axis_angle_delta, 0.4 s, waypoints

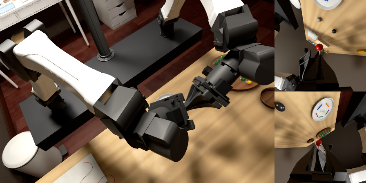R 435 -31 967, -7 84 -54, -79 28 54, 36. L 453 2 972, -5 -87 -49, 75 29 -59, 3. Camera 629 -208 1429, -55 26 -79, 60 78 -17

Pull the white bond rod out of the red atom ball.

right position: 0.1 0.2 0.0; rotation: -0.15 0.64 -0.75 0.7
left position: 0.0 0.0 0.8; rotation: -0.20 0.86 0.48 1.9; gripper: 0.0
